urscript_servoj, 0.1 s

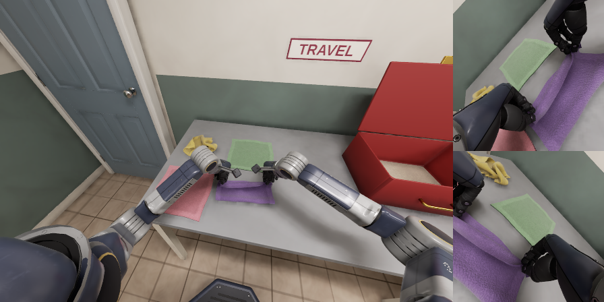R joints 33 65 -85 91 42 -70 46, 546 -78 854, -6 -1 -100, 97 24 -6, 0, tips 14 39 125, 22 53 126, 5 52 125, -12 47 122, -27 49 109. L joints 35 42 -64 99 27 -86 24, 511 111 851, -9 2 -100, -96 25 9, 0, tips 15 -39 125, 22 -52 126, 2 -48 125, -13 -47 122, -28 -49 109. Torso joints 540. Base. Head 12 43. Camera 116 17 1407, 72 15 -68, 20 -98 0
servoj([0.5758, 1.1416, -1.4837, 1.5965, 0.7322, -1.2290, 0.7973]) # right
rq_move(255) # right
set_thumb([0.014, 0.039, 0.125]) # right
set_index([0.022, 0.053, 0.126]) # right
set_middle([0.005, 0.052, 0.125]) # right
set_ring([-0.012, 0.047, 0.122]) # right
set_little([-0.027, 0.049, 0.109]) # right
servoj([0.6088, 0.7304, -1.1086, 1.7343, 0.4764, -1.4928, 0.4237]) # left
rq_move(255) # left
set_thumb([0.015, -0.039, 0.125]) # left
set_index([0.022, -0.052, 0.126]) # left
set_middle([0.002, -0.048, 0.125]) # left
set_ring([-0.013, -0.047, 0.122]) # left
set_little([-0.028, -0.049, 0.109]) # left
set_torso([0.540])
set_base([0.000, 0.000, 0.0000])
set_head([0.2018, 0.7438])

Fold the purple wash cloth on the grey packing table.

servoj([0.5630, 1.1152, -1.4949, 1.5418, 0.7081, -1.1820, 0.7796]) # right
set_thumb([0.020, 0.076, 0.106]) # right
set_index([0.019, 0.032, 0.116]) # right
set_middle([0.005, 0.042, 0.120]) # right
set_ring([-0.012, 0.046, 0.122]) # right
servoj([0.6078, 0.7118, -1.1169, 1.6908, 0.4595, -1.4425, 0.4058]) # left
set_thumb([0.020, -0.076, 0.105]) # left
set_index([0.019, -0.029, 0.115]) # left
set_middle([0.005, -0.039, 0.120]) # left
set_little([-0.028, -0.050, 0.109]) # left
set_base([0.000, 0.000, 0.0001])
